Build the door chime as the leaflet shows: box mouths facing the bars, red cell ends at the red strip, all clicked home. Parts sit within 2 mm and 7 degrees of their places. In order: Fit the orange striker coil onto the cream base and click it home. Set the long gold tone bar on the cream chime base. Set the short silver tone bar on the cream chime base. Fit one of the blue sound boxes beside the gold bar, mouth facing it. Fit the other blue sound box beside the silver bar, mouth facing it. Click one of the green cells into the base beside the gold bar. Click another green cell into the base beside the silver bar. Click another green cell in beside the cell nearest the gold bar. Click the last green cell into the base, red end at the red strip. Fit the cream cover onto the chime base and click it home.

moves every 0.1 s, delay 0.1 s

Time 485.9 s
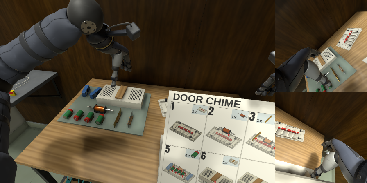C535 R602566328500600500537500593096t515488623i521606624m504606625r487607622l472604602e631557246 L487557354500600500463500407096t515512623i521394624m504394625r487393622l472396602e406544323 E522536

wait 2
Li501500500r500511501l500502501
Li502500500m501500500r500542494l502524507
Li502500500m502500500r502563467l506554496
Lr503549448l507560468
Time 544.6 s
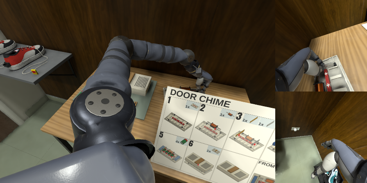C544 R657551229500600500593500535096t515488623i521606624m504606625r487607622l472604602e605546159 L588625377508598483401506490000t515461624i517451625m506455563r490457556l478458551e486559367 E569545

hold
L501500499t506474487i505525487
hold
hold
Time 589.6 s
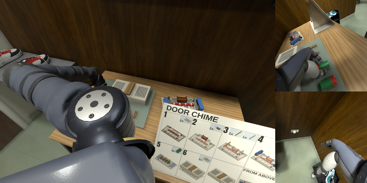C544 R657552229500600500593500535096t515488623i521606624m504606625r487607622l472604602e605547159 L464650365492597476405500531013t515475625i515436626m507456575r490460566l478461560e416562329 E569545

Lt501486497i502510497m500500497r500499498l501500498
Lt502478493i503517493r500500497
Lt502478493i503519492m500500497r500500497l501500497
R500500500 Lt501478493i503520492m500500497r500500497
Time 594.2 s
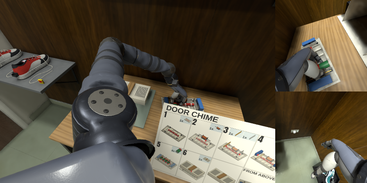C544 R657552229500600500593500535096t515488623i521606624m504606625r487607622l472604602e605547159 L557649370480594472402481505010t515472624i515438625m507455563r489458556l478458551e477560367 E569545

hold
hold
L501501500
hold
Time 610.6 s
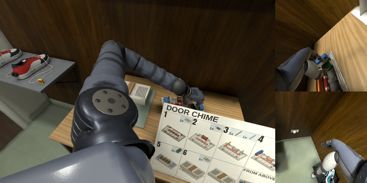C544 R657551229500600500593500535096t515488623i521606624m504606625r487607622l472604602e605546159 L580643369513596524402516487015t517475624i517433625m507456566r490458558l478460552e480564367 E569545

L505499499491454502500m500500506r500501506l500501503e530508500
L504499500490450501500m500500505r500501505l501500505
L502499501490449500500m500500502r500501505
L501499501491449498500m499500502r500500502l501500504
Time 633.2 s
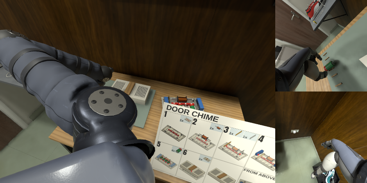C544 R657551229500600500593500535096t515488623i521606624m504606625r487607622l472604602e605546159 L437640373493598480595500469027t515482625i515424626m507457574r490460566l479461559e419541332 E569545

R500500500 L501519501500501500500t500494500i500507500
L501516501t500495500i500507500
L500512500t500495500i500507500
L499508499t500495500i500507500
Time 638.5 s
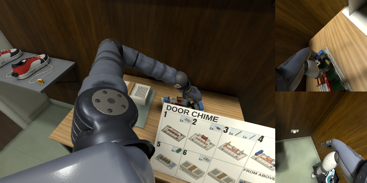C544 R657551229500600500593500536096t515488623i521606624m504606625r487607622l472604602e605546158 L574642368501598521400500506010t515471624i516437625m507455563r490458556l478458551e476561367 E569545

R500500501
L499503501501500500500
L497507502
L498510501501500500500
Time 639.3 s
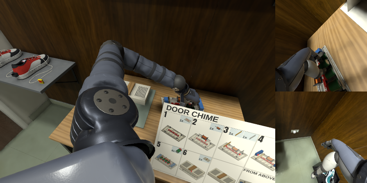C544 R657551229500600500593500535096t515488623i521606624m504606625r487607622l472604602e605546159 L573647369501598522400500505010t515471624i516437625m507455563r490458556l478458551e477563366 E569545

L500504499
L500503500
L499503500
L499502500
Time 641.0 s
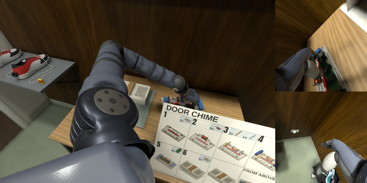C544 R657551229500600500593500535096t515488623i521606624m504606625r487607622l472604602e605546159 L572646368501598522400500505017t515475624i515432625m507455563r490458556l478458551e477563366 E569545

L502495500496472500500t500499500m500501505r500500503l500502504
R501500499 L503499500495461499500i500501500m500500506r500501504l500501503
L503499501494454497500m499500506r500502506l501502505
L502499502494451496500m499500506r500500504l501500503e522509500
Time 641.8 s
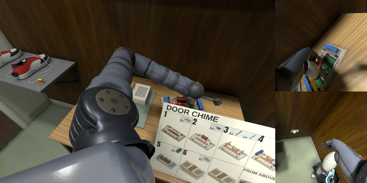C544 R657551229500600500594500535096t515488623i521606624m504606625r487607622l472604602e605546159 L573643369497600501467500406016t515475624i515432626m506456574r490459564l478460558e491571365 E569545

L499501500499470497500r500501501l501500501
R499500501 L499503500500484499500r500501501
L499506500500494500500l500501501
L499509500500499500500
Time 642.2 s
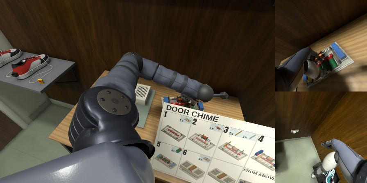C544 R657551229500600500593500535096t515488623i521606624m504606625r487607622l472604602e605546159 L573643369500600500494500400015t515474624i515432626m506456574r490460566l479460559e496574364 E569545

L500511499
L499513499
L499513500
L499511500
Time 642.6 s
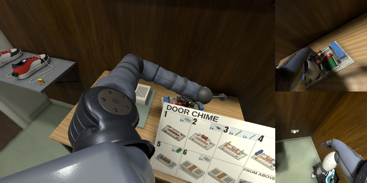C544 R657551229500600500593500535096t515488623i521606624m504606625r487607622l472604602e605546159 L573646369501600501495501400015t515475624i515433625m506456574r490460566l478461560e497575364 E569545

L499510499
L499505499t501500500i499499500
L499497499
L499489500e499492502
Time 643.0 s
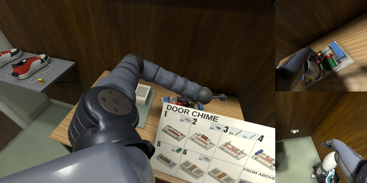C544 R657551229500600500593500535096t515488623i521606624m504606625r487607622l472604602e605546159 L573646369501600501495501400015t515474624i515432625m506456574r490460566l478461560e497575364 E569545

L500481500
L500482499
L499487499
R500500499 L500494500
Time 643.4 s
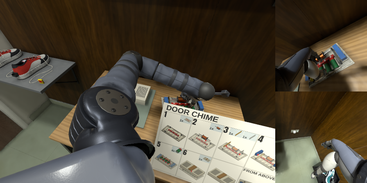C544 R657551229500600500594500535096t515488623i521606624m504606625r487607622l472604602e605546159 L573640369500600500495500400016t515475624i515432625m506456574r490460566l478461560e496572365 E569545

R500500501
hold
R500500500
hold
hold
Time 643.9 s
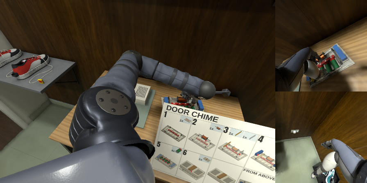C544 R657551229500600500593500535096t515488623i521606624m504606625r487607622l472604602e605546159 L573639368500600500495500400016t515475624i515432625m506456574r490460566l478461560e496572365 E569545

L498492501500501500500t500509500i501491500
L494485502500504500500t500515500i501485500
L480485508500512500500i500487500
L466490514500521500500
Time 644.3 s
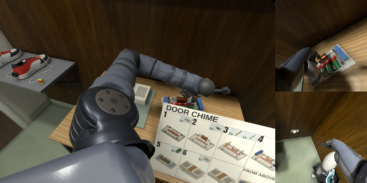C544 R657552229500600500594500535096t515488623i521606624m504606625r487607622l472604602e605546159 L569634370500600500486500401035t515487624i515419625m506456574r490460566l478461560e489568366 E569545

L455495518500528500500
L450498519500531500500
R500499499 L450499519499532500500
L451499518499532500500
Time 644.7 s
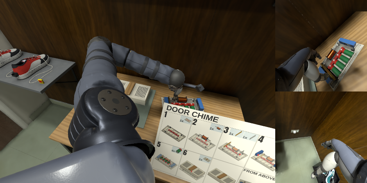C544 R657551229500600500593500536096t515488623i521606624m504606625r487607622l472604602e605546158 L552633377499600500450500413038t515490624i515417625m506456574r490460566l478461560e468559365 E569545

L450499518499532500500
L451499518499530500500
L462498516500523499500
R500500501 L475498512500516499500
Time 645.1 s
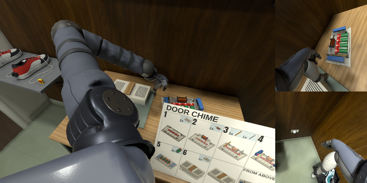C544 R657551229500600500593500535096t515488623i521606624m504606625r487607622l472604602e605546159 L530632385499600500415499447038t515490624i515417625m506456574r490460566l478461560e445540356 E569545

L481500508499512500500e497485495
L483500507500511500500e496489495
L482499508500511500500e494496495
L479499509500512500500
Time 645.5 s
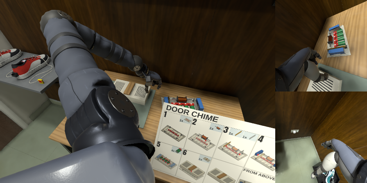C544 R657551229500600500594500535096t515488623i521606624m504606625r487607622l472604602e605546159 L523632388499600500408499460038t515490624i515417625m506456574r490460566l478461560e443535354 E569545

L478499509500514500500
R499500500 L476499509500516500500
L475500509500517500500
L470500511500521500500
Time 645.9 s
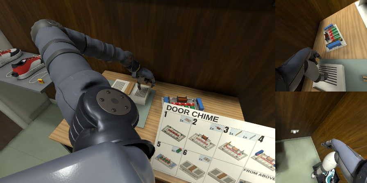C544 R657551229500600500593500536096t515488623i521606624m504606625r487607622l472604602e605546159 L513632393499600500402500480038t515490624i515417625m506456574r490460566l478461560e437540350 E569545

L460499515500527500500
L457498517499528500500
L462499515499525500500
L472499511500519500500
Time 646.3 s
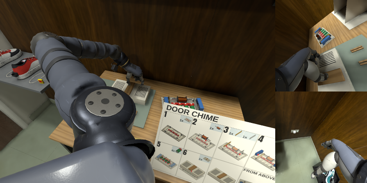C544 R657551229500600500593500535096t515488623i521606624m504606625r487607622l472604602e605546159 L495631399500600500402500521038t515490624i515417625m506456574r490460566l478461560e434550349 E569545

L482499507500512500500
L491500503500506501500
L496501501
hold
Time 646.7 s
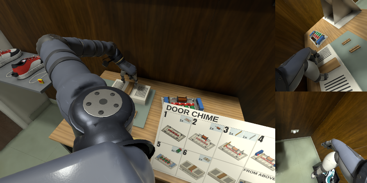C544 R657551229500600500593500535096t515488623i521606624m504606625r487607622l472604602e605546159 L490631402500600500405500532038t515490624i515417625m506456574r490460566l478461560e435551350 E569545

hold
hold
hold
L501506499t500494500i500505500
L500512499
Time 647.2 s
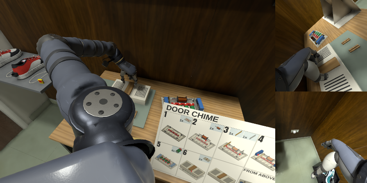C544 R657551229500600500593500535096t515488623i521606624m504606625r487607622l472604602e605546159 L490631402500600500405500532038t515490624i515417625m506456574r490460566l478461560e435551350 E569545

L500514499i500505500
L500513500t500496500i500505500
R500500500 L500512500i500505500
L500511500t500497500i500505500
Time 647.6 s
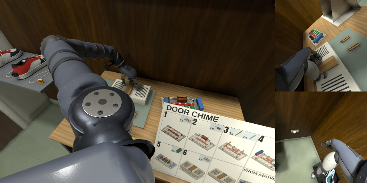C544 R657551229500600500593500535096t515488623i521606624m504606625r487607622l472604602e605546159 L490637401500600499405500532028t515483624i515424625m506456574r490460566l478461560e437552351 E569545

L500508500t500496500i500505500
L500505500t500496500i500505500
Lt500501500i500505500
R500500499 L501501500t500494499i501506499r500500499l501500499
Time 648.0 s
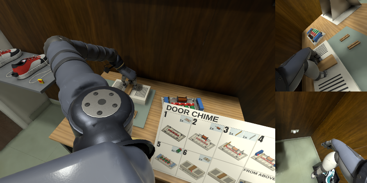C544 R657551229500600500593500535096t515488623i521606624m504606625r487607622l472604602e605546159 L490640401500600500405500532024t515481624i515429626m506456574r490460566l478461560e438553353 E569545

Lt501486498i502513497m500500497r500500497l501500497
Lt502479495i503519494
R500500501 L499501500i502517495m500500497r500500497l501500497
R500500500 Lt501478495i502518495m500500497r500500497l501499497
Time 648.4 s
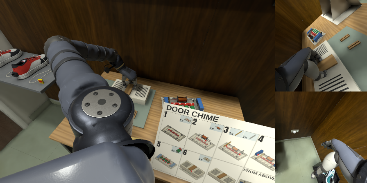C544 R657551229500600500593500536096t515488623i521606624m504606625r487607622l472604602e605546159 L490640401500600500405500532022t515480624i516431625m506456571r490460563l479461557e438553353 E569545

Lt501479495i502519495m500500497
Lm500500497r500500497l500500498
Lm500500497l500500498
L500500500t502479495m500500497r500499497l500500498
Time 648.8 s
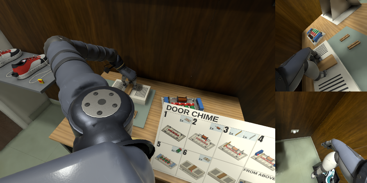C544 R657551229500600500593500535096t515488623i521606624m504606625r487607622l472604602e605546159 L490640401500600500405500532021t515479624i515430625m506456567r490460560l479461554e438553353 E569545

L500498500
L500495500m500500497r500499498l500499499
R500500500 L500487500
L501480499
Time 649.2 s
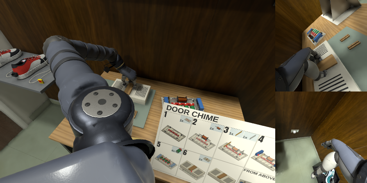C544 R657551229500600500593500535096t515488623i521606624m504606625r487607622l472604602e605546158 L490639401500600500405500532021t515479624i515430625m506456564r490459557l479460552e438553352 E569545

L512473496500499500500m500499499r500499499l500499499
R500500500 L526471493500497500500
L542480490500496500500
L554492487500495500500r499498499
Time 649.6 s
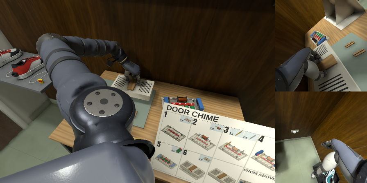C544 R657551229500600500594500535096t515488623i521606624m504606625r487607622l472604602e605546159 L500628399500600500404500528022t515479624i515430625m506455562r490458556l478459551e436549351 E569545

L560498486500495500500
L561499485500494500500
L560499485500494500500
L560499485501494499500
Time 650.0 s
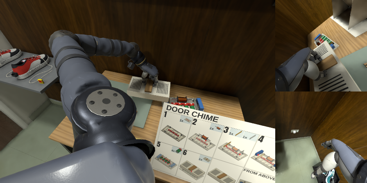C544 R657551229500600500594500535096t515488623i521606624m504606625r487607622l472604602e605546159 L526628392499600500402499520022t515479624i515430625m506455562r490457556l478459551e445550357 E569545

L560499485501494499500
L560499485500494500500
L559500486500494500500
L558500486500494499500
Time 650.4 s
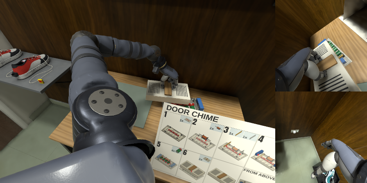C544 R657551229500600500593500535096t515488623i521606624m504606625r487607622l472604602e605546159 L549628387499600500401499513022t515479624i515430625m506455562r490457556l478459551e456553362 E569545

L550501487500495499500
L540502490501496500500
L523505494501497500500
L509506497
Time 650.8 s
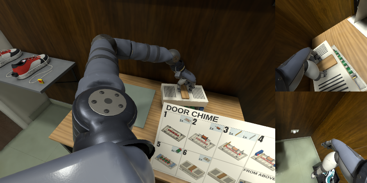C544 R657551229500600500594500535096t515488623i521606624m504606625r487607622l472604602e605546159 L569629382499600500400499506022t515479624i515430625m506455562r490457556l478459551e471557366 E569545

L501505500
L499502500
hold
R500500498 L500500499
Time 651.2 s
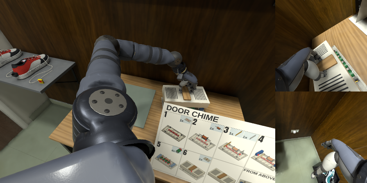C544 R657551229500600500593500535096t515488623i521606624m504606625r487607622l472604602e605546159 L570631382500600500400500505022t515479624i515430625m506455562r490457556l478459551e473558366 E569545

hold
hold
hold
L500499500
R500500501 L499499500
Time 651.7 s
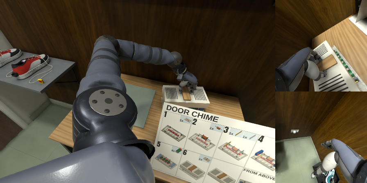C544 R657551229500600500593500536096t515488623i521606624m504606625r487607622l472604602e605546158 L570631381500600500400500505022t515479624i515430625m506455562r490457556l478459551e473558366 E569545

L499499495
L498499490500500499500
L498500487
L498502488500500499500
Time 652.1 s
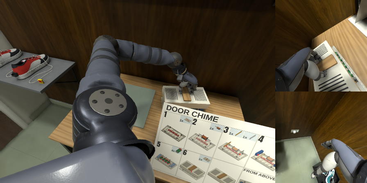C544 R657551229500600500594500535096t515488623i521606624m504606625r487607622l472604602e605546159 L569631379500600500400500505022t515479624i515430625m506455562r490457556l478459551e472558366 E569545

L499505493
L500509498e502498501
L501512500
L500512500
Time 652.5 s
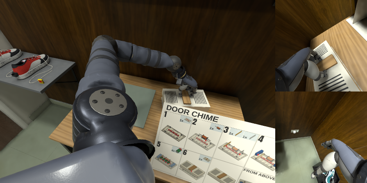C544 R657551229500600500593500535096t515488623i521606624m504606625r487607622l472604602e605546159 L569634376501600500400501505022t515479624i515430625m506455562r490457556l478459551e473558366 E569545

L497510497502500499500
L496505494504500497500
R499499499 L496504495504500497500
L498505498
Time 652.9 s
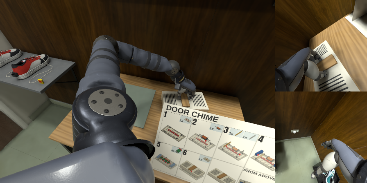C544 R657551229500600500593500535096t515488623i521606624m504606625r487607622l472604602e605546159 L568638375504600504400503506022t515479624i515430625m506455562r490457556l478459551e471558366 E569545

R500500499 L502504501
L505502503
R500500500 L503501504
L501502503498500501500
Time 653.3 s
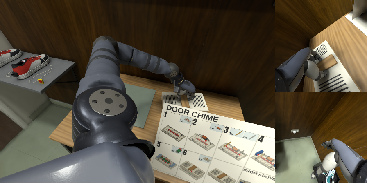C544 R657551229500600500593500535096t515488623i521606624m504606625r487607622l472604602e605546158 L569640376504600505400504505022t515479624i515430625m506455562r490457556l478459551e472559366 E569545

L501502501496500502500
R500500499 L501503501496500502500
L501504501
R500500500 L500506500
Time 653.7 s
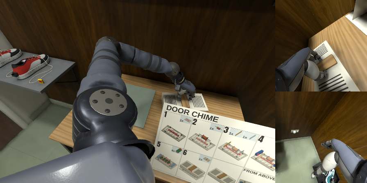C544 R657551229500600500593500535096t515488623i521606624m504606625r487607622l472604602e605546158 L570641376502600500400502505022t515479624i515430625m506455562r490457556l478459551e474559366 E569545

R500500500 L500510500
L500514500
L500516500
L499518500
